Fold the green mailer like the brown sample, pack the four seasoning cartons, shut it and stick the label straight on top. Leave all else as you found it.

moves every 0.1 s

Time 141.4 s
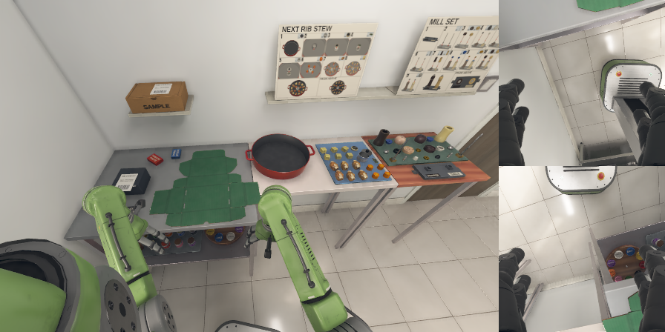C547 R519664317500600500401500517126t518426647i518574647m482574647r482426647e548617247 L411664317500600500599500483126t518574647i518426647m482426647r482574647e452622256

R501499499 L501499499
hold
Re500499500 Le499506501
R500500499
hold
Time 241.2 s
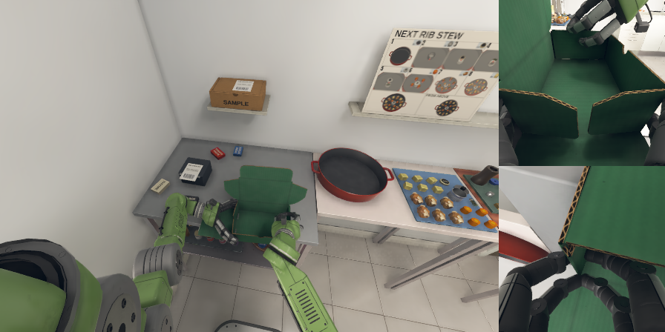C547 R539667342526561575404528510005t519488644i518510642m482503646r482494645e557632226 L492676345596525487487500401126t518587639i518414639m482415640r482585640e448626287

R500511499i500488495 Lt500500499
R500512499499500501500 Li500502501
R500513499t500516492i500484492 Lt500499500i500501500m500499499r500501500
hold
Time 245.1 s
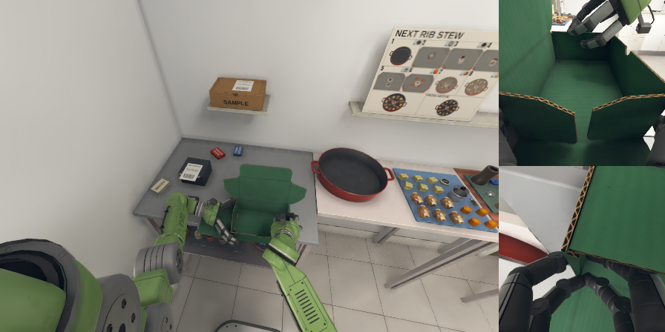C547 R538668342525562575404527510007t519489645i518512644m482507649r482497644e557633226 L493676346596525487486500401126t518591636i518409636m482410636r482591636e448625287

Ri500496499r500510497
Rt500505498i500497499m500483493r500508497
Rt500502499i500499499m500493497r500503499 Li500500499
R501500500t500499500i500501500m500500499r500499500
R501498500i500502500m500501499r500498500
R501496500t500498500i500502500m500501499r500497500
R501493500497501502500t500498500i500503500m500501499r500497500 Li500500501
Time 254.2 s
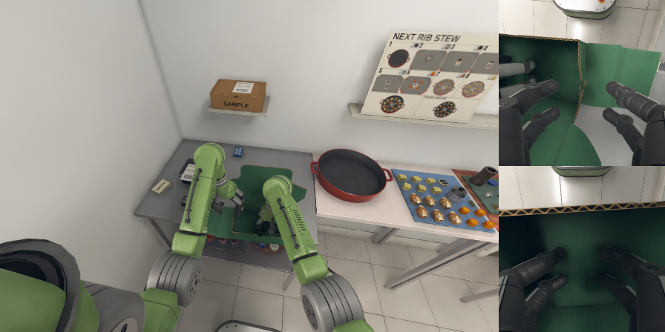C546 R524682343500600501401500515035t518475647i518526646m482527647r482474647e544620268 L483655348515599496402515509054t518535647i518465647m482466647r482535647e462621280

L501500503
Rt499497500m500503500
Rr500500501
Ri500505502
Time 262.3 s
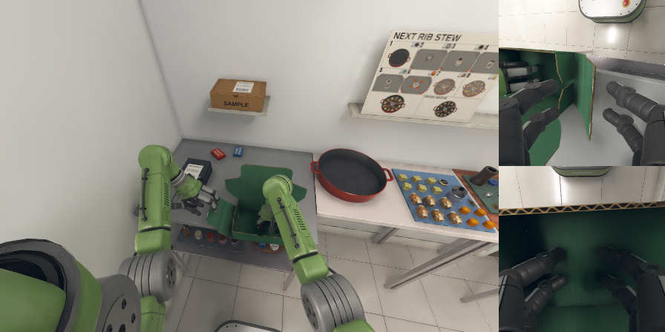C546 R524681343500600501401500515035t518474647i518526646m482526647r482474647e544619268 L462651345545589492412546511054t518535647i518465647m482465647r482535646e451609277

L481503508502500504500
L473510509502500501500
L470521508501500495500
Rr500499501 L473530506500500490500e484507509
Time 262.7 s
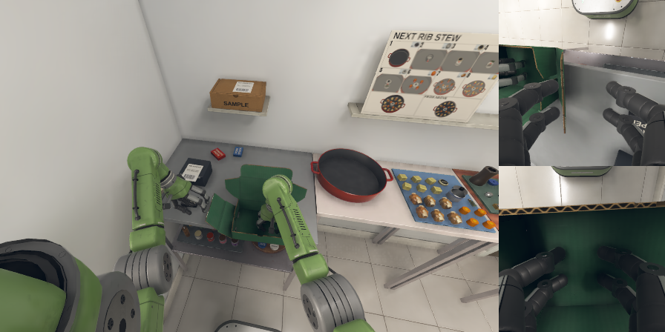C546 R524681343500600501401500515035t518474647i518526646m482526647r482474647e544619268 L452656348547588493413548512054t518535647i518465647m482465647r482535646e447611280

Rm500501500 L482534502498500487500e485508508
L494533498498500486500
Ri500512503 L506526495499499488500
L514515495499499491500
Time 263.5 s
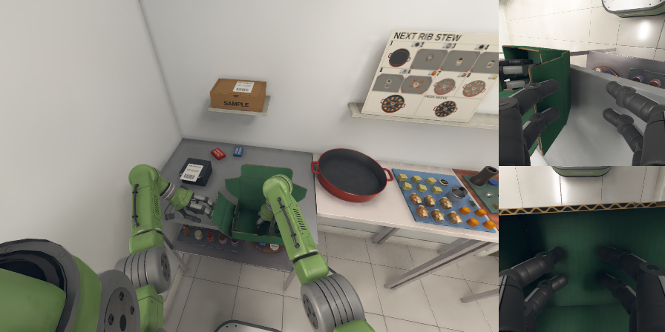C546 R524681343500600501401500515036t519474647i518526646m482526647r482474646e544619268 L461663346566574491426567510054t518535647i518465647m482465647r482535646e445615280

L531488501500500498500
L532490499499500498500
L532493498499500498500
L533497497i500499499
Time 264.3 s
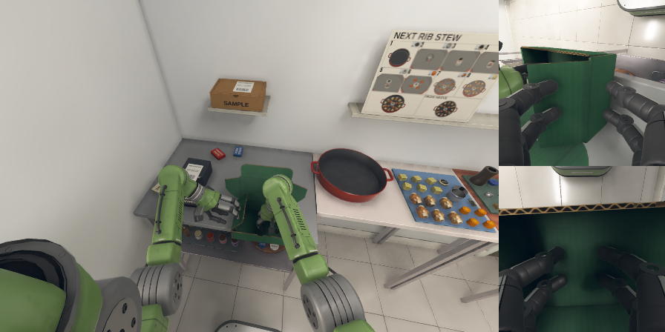C546 R524681343500600501401500515036t519473646i518525646m482526647r482474646e544619268 L485662343566575491426567510054t518535647i518464646m482466646r482535646e453617273

L518512494501500509500
Rt499498501 L512512496502500513500
L507512498502500516500i500501500m500498500
L503511500502500518500
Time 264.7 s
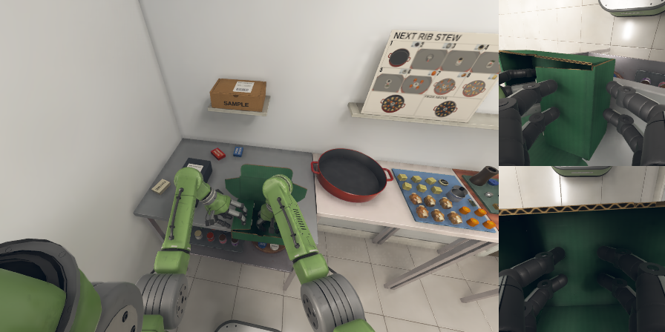C546 R524681343500600501401500515036t518474647i518526646m482526647r482474646e544619268 L489667341551586493415551511055t518535647i518464647m482464646r482535646e456619270

L501509501502500516500m500499500
Ri500514504 L500507502502500512500
L500505502501500507500i500503500
Lm500501500
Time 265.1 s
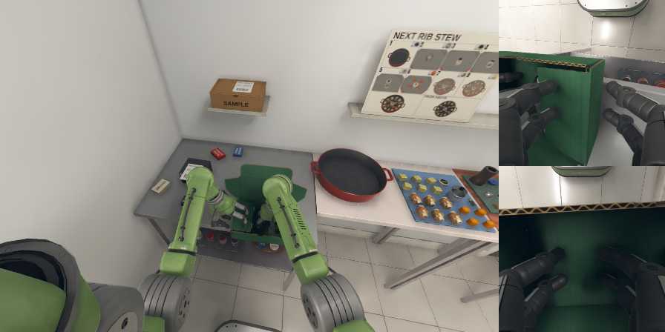C546 R524681343500600501401500515036t518474647i518526647m482526647r482474647e544619269 L488669342538592495408538512055t518535647i518464647m482464646r482535646e458619269

Ri500514503
L500501501
Li500503499
Rt500498500 L500501501501500501500t500497500i500501500m500503500r500497500
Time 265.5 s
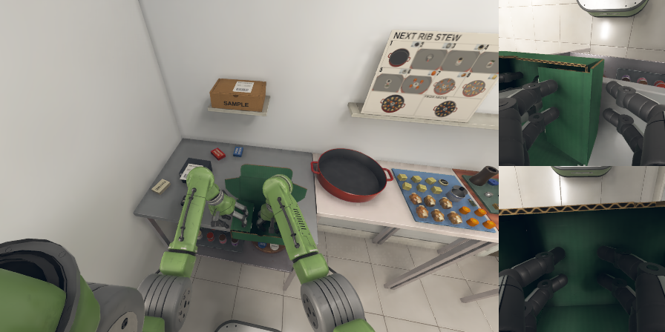C546 R524681343500600501401499515036t518474647i518525647m482526647r482474647e544619268 L488669341538592495408538512054t518535647i518465646m482465646r482535646e458619269

Rm500501500 L501501502504500503500t500495500m500505500r500495500
Rt500499500m500501500 L502501503508500504500t500495500
Ri500515503m500501500 L504501504514499507500t500495500m500499500r500495500
Rm500500501 L504500505519499510500t500495499i500509499m500507499r500493499
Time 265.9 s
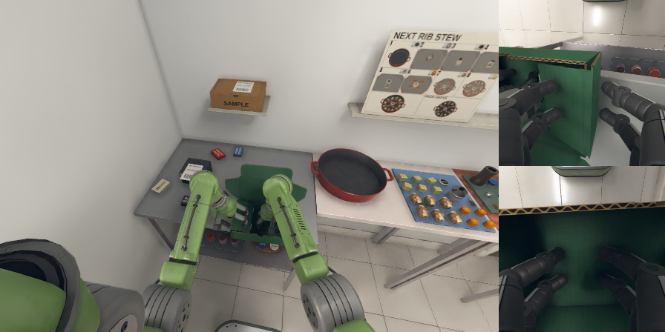C546 R524681343500600501401500515036t518474647i518526647m482526647r482474646e544619268 L489669343531595509406529516049t518529647i518464647m482467646r482530646e458621264

Rm500500501 L504500506522499512500i500510498m500508498r500493498
L504500507524499512500t500497499m500508499
Rm500500501 L504501507524499512500i500507499r500498499
Rm500501500 L504502506524498513500t500502501i500503501m500498502r500504502
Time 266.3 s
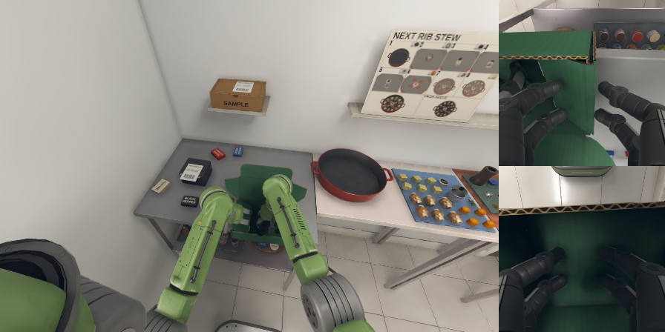C546 R524681343500600501401500515036t518474647i518526647m482526647r482474647e544619269 L490668346514591540402506521040t518526646i518470645m482475645r482524645e457627252

Rm500500499 L503502507524498513500i500503502
Rm500500499 L503502507524499512500m500497501
Ri500515503m500499500 L503502507524499512500i500504501
Rm500500501 L504502507523499512500i500505500
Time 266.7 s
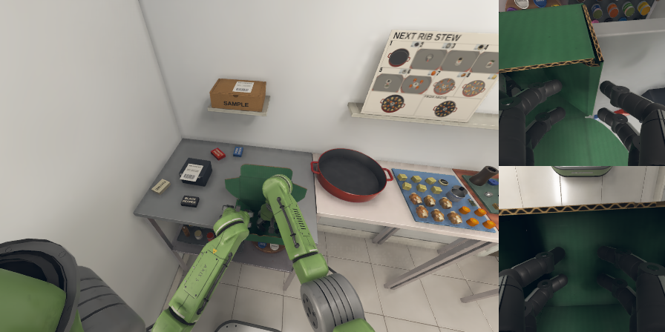C546 R524681343500600501401500515036t518474647i518526646m482526646r482474646e544619269 L490667349499574567403483517043t518528647i518469648m482472647r482528647e452631243

Rt500500501 L503502506519499509500i500506500
L502502505513500506500i500506499
Ri500515503 L501503503507500504500
Ri500515503
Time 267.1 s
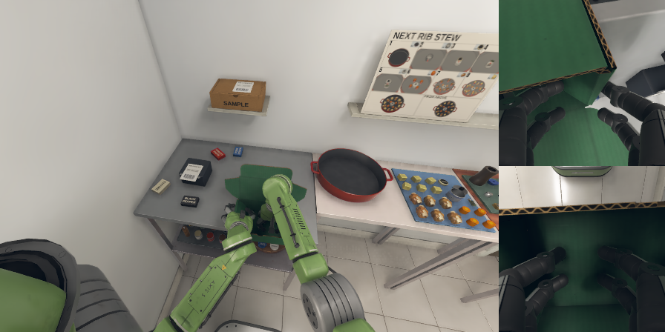C546 R524681343500600501401500515036t518475647i518526647m482526647r482475647e544619269 L491667350493562578405473513040t518528647i518472647m482472647r482528647e449633241

Rt500499500
Li500504499
Rm500499500 Lt500497500m500503500r500497500
Lt500494500i500502499m500505500r500495500
Lm500505500r500495500
Lt500494500i500501500m500505500r500495500
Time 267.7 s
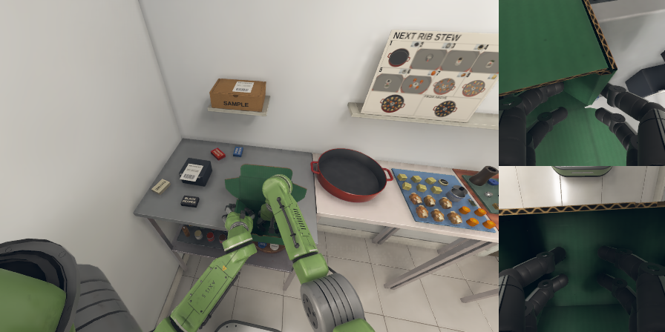C546 R524681343500600501401500515036t518474647i518526647m482526647r482475647e544619269 L491667350493562579405473513036t518523647i518471647m482476647r482524647e449633241

Rr500498501 L499502502t500495500i500501500m500505500r500495500
Rt500498500 Lt500494500m500505500r500495500
Lt500500499i500501500m500505500r500495500
Lm500505500r500494500
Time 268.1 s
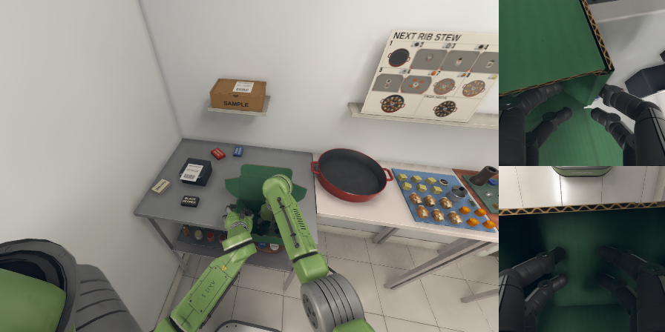C546 R524681343500600501401500515036t518474647i518526646m482526647r482474647e544619269 L491667350493562578405472513033t518520647i518470647m482481647r482519647e449633240

Rr500498501 Li500501500m500505500r500494500
Ri500515503 Lm500505500r500494500
Lt500501500m500505500r500494500
L500502502m500505500r500494500
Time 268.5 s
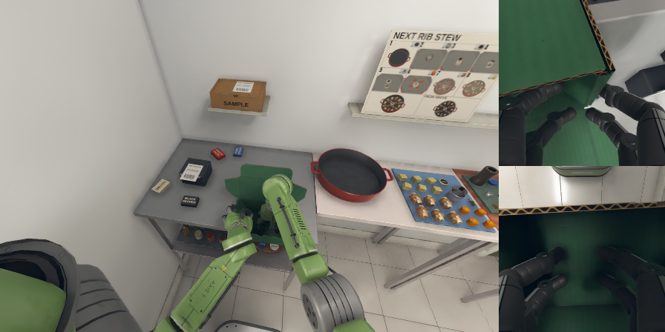C546 R524681343500600501401500515036t518474647i518526646m482526647r482474646e544619269 L491667350493562578405473513035t518521646i518471647m482487647r482512647e449633240

Lm500505500r500494500
Rt500499500 Lm500505500r500494500
Lm500506500
Lt500497500i500506499m500505498r500494498
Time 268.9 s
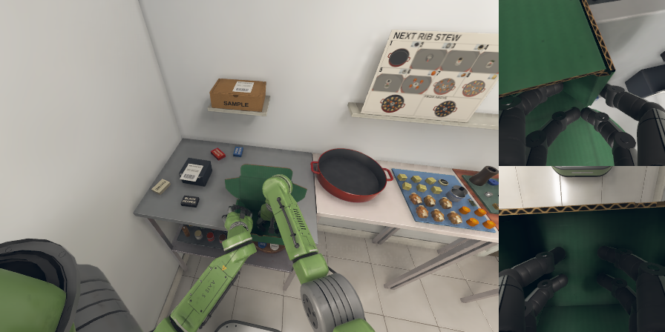C546 R524681343500600501401500515036t518474647i518526646m482526647r482474646e544619269 L491667350493562578405473513035t518522646i518470647m482492647r482506647e449633241

Lt500494499i500510498m500508496r500492496
Rr500497501
Lt500496498m500508496r500492495
Lt500495498i500509498m500509496r500491495
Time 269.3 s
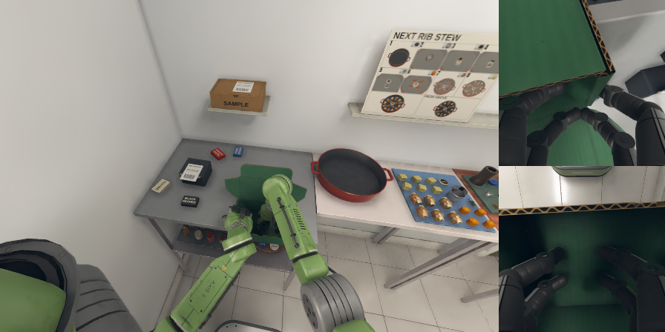C546 R524681343500600501401500515036t518474647i518526646m482526646r482474646e544619269 L491667350493562578405473513030t518519646i518474646m482493646r482505646e449633240

Lt500495498i500510497m500510495r500489495
L500502502t500492497i500513496m500513494r500487494
Rr500498502 Lt500491497m500514493r500486493
Lt500490497i500512497m500515493r500484493
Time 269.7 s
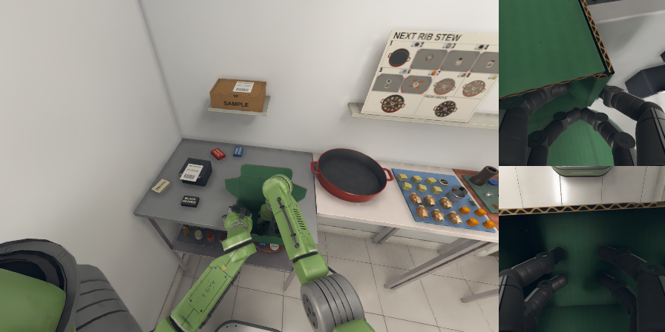C546 R524681343500600501401500515036t518474647i518526646m482526646r482474646e544619269 L491668350493562578405472513023t518518645i518479645m482494646r482505646e449633240

Lt500490497i500511497m500516492r500483492
L500502501t500489496i500512497m500518491r500481491
Lt500488495i500512496m500520490r500480489
Lt500487495i500512496m500521490r500479489
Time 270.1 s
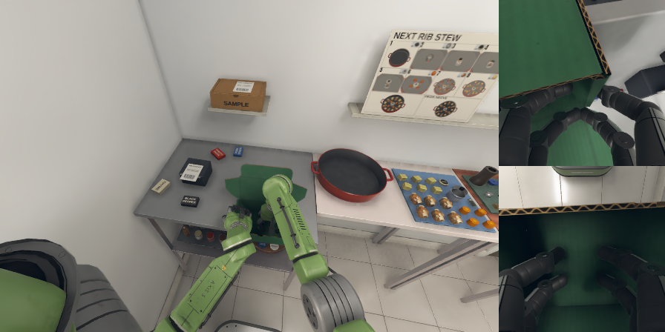C546 R524681343500600501401500515036t518474647i518526646m482526646r482474647e544619268 L491668350493562578405472513018t518516645i518482645m482494646r482504646e449633240

Lt500486495i500513496m500523489r500477488
Lt500486494i500513495m500524487r500476486
Lt500485494i500514495m500526486r500474485
L502502501t500484493i500516494m500527485r500472484
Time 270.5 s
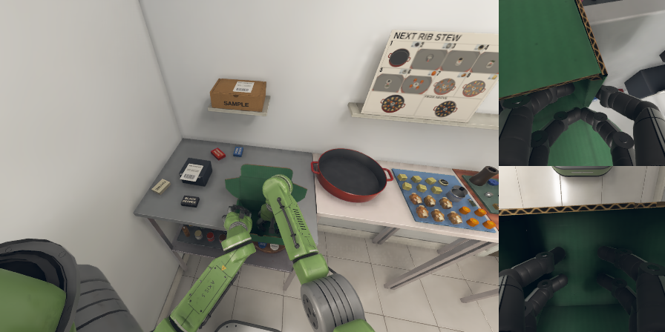C546 R524681343500600501401500515036t518474647i518526646m482526647r482474647e544619268 L490668350493562578405472513014t518514645i518484644m482494646r482504647e449633240

L502502501499500498500t500483493i500517493m500528484r500471483
L501501501499500495500t500482492i500518492m500530483r500470482
Rt500500501i500516504r500497502 L499501502498500491500t501481491i500519491m500531481r500469480
L499500502498500488500t501481491i500521491m500532480r500468479
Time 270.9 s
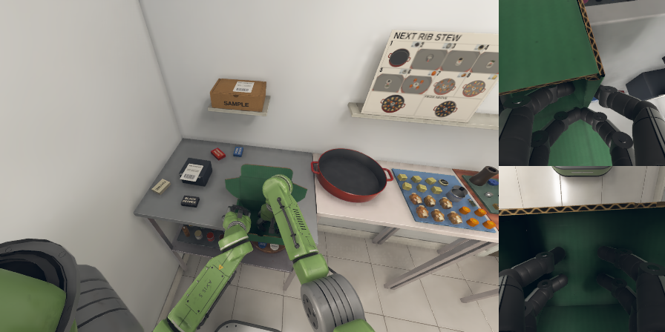C546 R524681343500600501401500515036t518474647i518526646m482526647r482474647e544619268 L490668350497563578403479514012t518513645i518485644m482494647r482504647e449633239

L498499502498499485500t501480490i500522490m500534479r500466478
L498499501498500484500i500523489m500535478r500465477
Rr500496501 L499499501498500485500t500480490i500523489m500535477r500465476
L500499501498500487500r500464476
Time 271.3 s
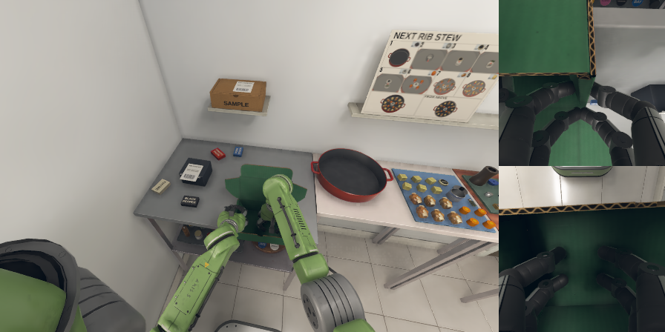C546 R524681343500600501401500515036t518475647i518526647m482525647r482475647e544619268 L489667350510564576401499514009t518511644i518486644m482494647r482504647e449632235

Rt500499500 L501498501498500491500
hold
Rm500501500 Li499523488
hold
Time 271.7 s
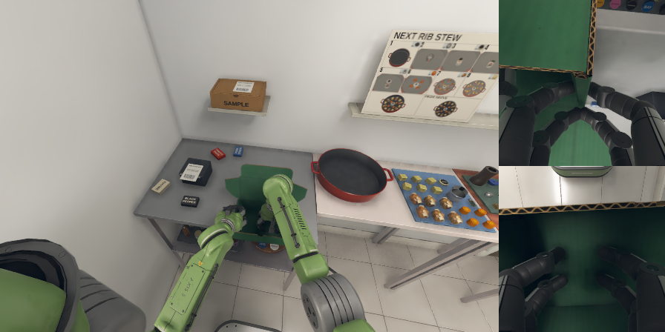C546 R524681343500600501401500515036t518474647i518526647m482525647r482474647e545619268 L489667350514565575401506514009t517511644i518486645m482494647r482504647e449632233

Ri500516503
Li499524487
Li499523487
Li499523487
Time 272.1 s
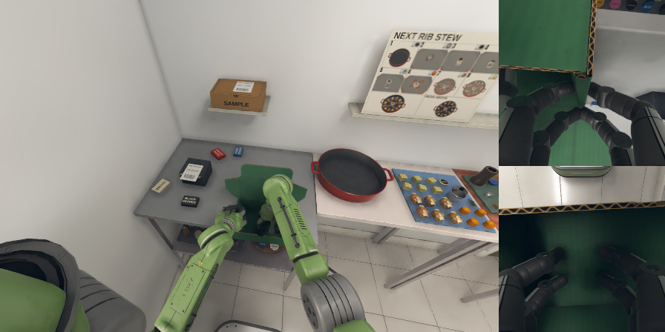C546 R524681343500600501401500515036t518474647i518526647m482526647r482474647e545619268 L489667350514565575401506514009t517511644i518486645m482494647r482504647e449632233

Li499523487
Li499523488
Rt499500500 Li499523488
Li499523488
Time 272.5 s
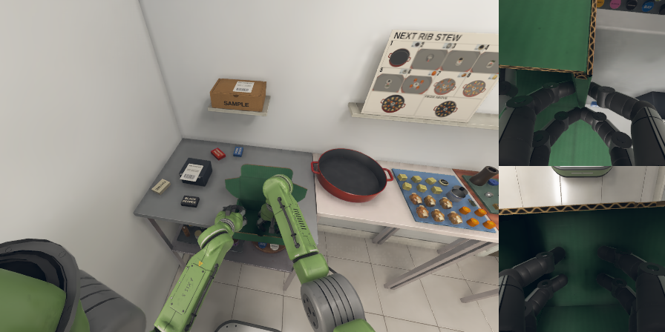C546 R524681343500600501401500515036t518474647i518526647m482526647r482474647e545619268 L489667350514565575401506514008t517511644i518486645m482494647r482504647e449632233

Li498523488
Li498523488
Rm500501500 Li498523488
Rt500499500 Li498523488
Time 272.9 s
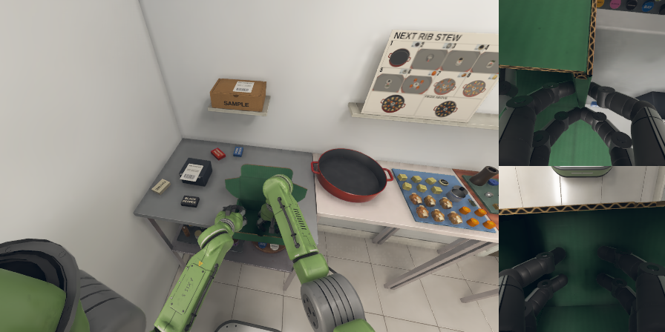C546 R524681343500600501401500515035t518474647i518526647m482526646r482474646e545619268 L489667350514565575401506514008t517511644i518486645m482494647r482504647e449632233

Rr500496502 Lt501482491i498522489m500534478r500466477
L503499501t501491496i499511495m500518491r500482491
Lt500501500i500500501m500501500r500499500
Li500499500m500499500r500501500
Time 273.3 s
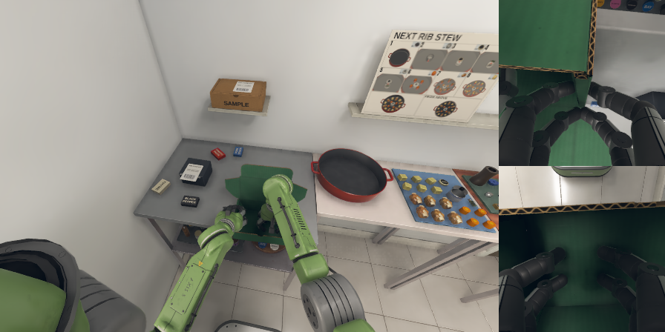C546 R524681343500600501401500515036t518474647i518526647m482526646r482474646e545619268 L489667350514564575401506514011t518512645i518485645m482493648r482504648e449632233

Rt501499500 Lt500501500i500499500m500499500r500501500
Ri500517503 Lt500500499i500500499m500499499r500501499
Lt500501499i500499499m500498499r500502499
Rt500499500 Lt500509500i500491500m500488499r500512499
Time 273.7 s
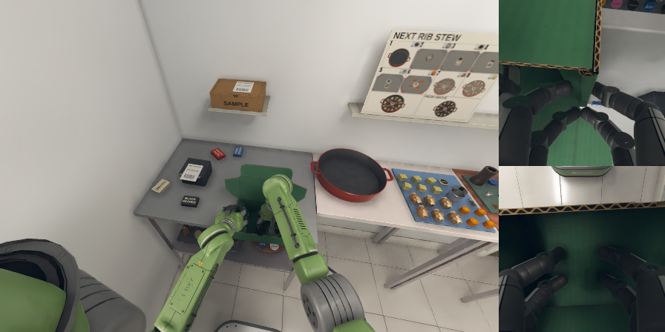C546 R524681343500600501401500515035t519474646i518526646m482526646r482474646e544619269 L489667350515564575401507514018t517516645i518482645m482491647r482507648e449632233

Rm500499500 Lt501516500i500483500m500481499r500521499
Lt501516501i500481501m500484500
Lt501507501i500484501m500490500
Lt500499501i500490501r500505500
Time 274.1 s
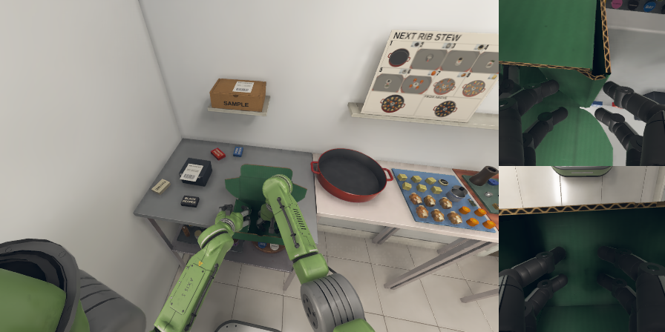C546 R524681343500600501401500515035t519474646i518526646m482526646r482474646e544619269 L489667350515564575401507514052t518532646i518464646m482474647r482526647e449632234

Lt500495501i500495500
Li500499500
Lt500498500i500501500
Li500503500
Li500505500
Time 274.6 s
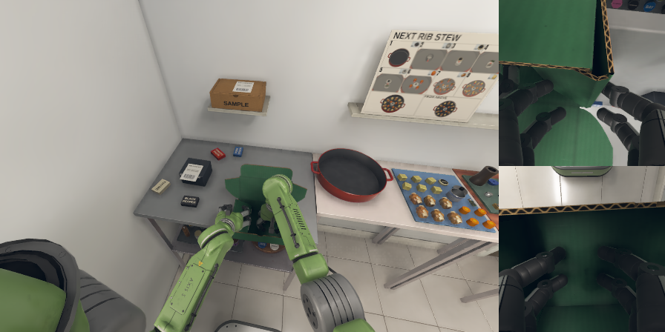C546 R524681343500600501401500515035t519474646i518526646m482526646r482474646e544619269 L489667350515564575401507514051t518527647i518460646m482473647r482527647e449632234

Li500506500
L501502502i500507500
L501503501499500500500i500507500
L501504501497500500500i500508500
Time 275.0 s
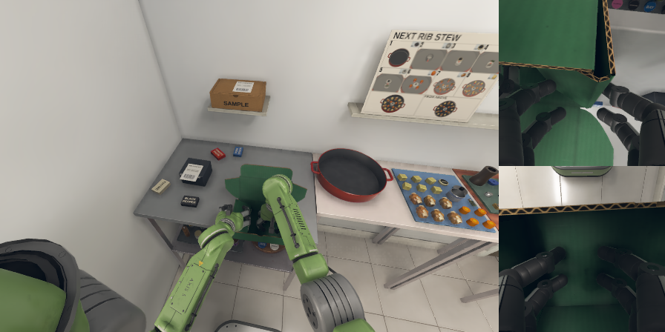C546 R524681343500600501401500515035t519474646i518526646m482526646r482474646e544619269 L489667350515565575401507514048t518527647i518463647m482473647r482527647e449632234

L501505500493501501500i500507500
Rt499498501 L500507500487502503500i500507500
L500509499483503503500
L500509499481504503500i500505499
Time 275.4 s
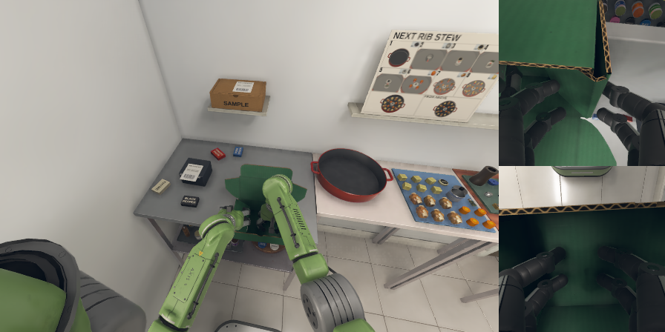C546 R524681343500600501401500515035t518475647i518526646m482526646r482474647e544619269 L489669349515575564401508515044t518527647i518467647m482473647r482527647e452631239

Ri500517503r500495502 L500509498481504503500
L499509498481503503500
L499510498481502503500
L499510499480501502500
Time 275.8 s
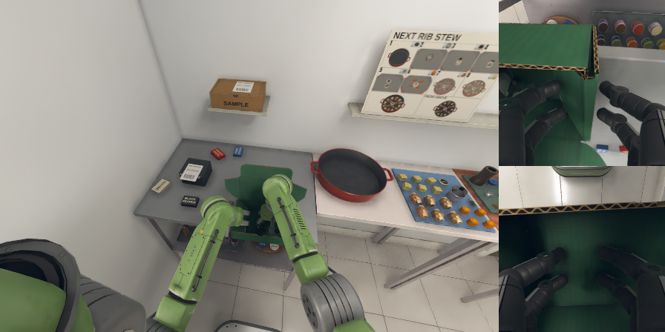C546 R524681343500600501401500515035t518475647i518526646m482525646r482475647e544619269 L489673348515590541402508517041t518527647i518470646m482473647r482527647e456629250

L499511498480501502500i500501500e510495533
L499511498481501502500
L499510498483501502500i500499500
Rt500497500r500494502 L500508499486500502500
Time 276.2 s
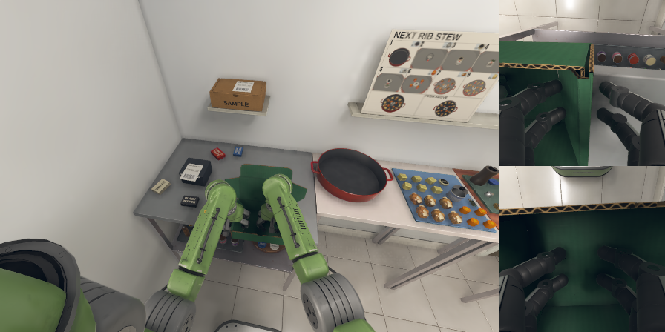C546 R524681343500600501401500515035t518475647i518526646m482525646r482475647e544619268 L489677346513598516402511515041t518527647i518470646m482473647r482527647e460626262

L500505499491500501500
Li500499500
Rm500501500
L500502501i500501500
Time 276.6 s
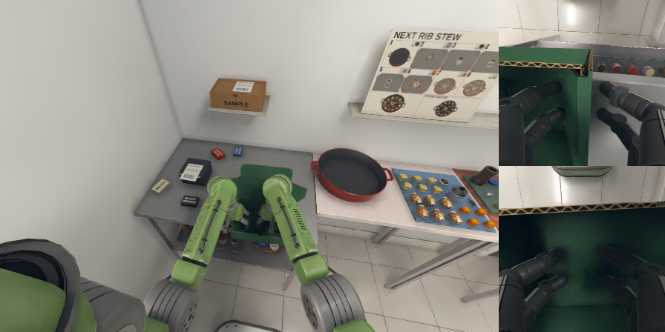C546 R524681343500600501401500515036t518474646i518526646m482525646r482474646e544619268 L489678345512599509402511514042t518527647i518469646m482473647r482527647e461625266

Li500500501r500499500
L500501501500500501500t500495500i500504500r500495500
L500501501i500505500
L500501501500500501500t500495500i500505500r500495500
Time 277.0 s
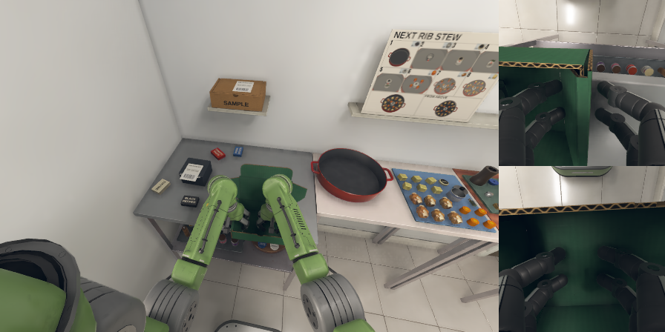C546 R524681343500600501401500515036t518474646i518526646m482526646r482474646e544619268 L489678345512599509402510514037t518524647i518471647m482473647r482524647e461625266

L500502501500500501500t500495500i500500499r500495500
Lt500495500i500499500r500495500
Rt501497501 L500501502500500501500t500495500r500495500
L500501502500500502500t500495500r500494500
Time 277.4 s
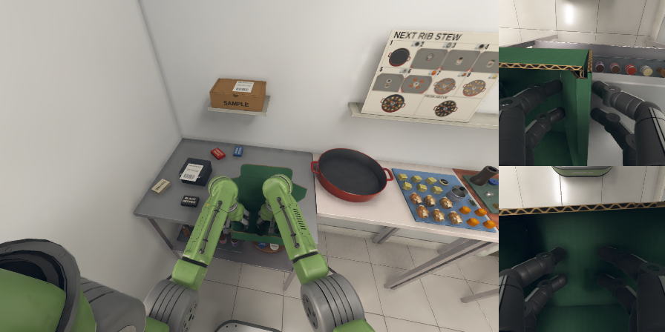C546 R524681343500600501401500515036t518474646i518526646m482526646r482474646e544619268 L488679345511599509401509514031t518518647i518470647m482472647r482518647e461625266

L500501501t500495500r500494500
L500501501500500501500t500495500r500494500
Rt500497501 L501501501500500501500t500496498i500508498m500508498r500493497
Lt500488494i500521494m500522493r500481491
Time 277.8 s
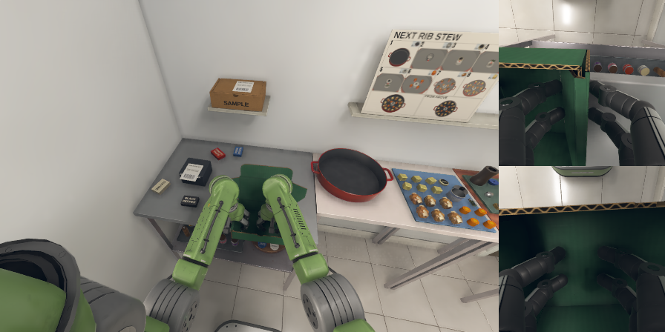C546 R524681343500600501401500515036t519474647i518526646m482526646r482474646e544619268 L488679345509599509401507514027t518514647i518471647m482473647r482514647e461625266

Lt500480489i500533487m500533486r500471483
Rr500494502 Lt500479488i500531487m500532486r500469481
Li500526489m500527488r500469482
Lt500481490i500517493m500520491r500470483
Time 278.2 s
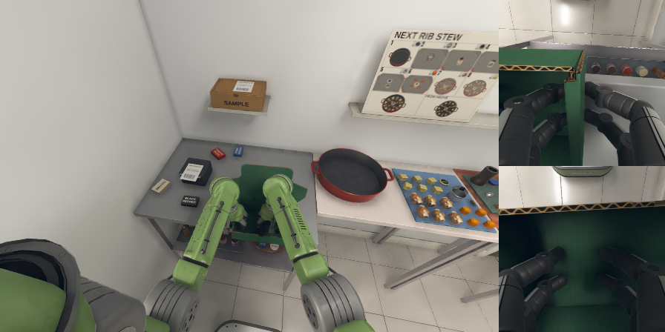C546 R524681342500600501401500515036t519474647i518526646m482526646r482474647e545619268 L488680345508599509401507514004t518508643i518488642m482488642r482508644e462625266

Ri500518504 Lt500482491i500515494m500518492
Lt500490495i500509497m500510496r500484492
Rr500495502 Lt500500499i500501499m500502499r500499499
Lt500501499i500500499m500500499r500501499
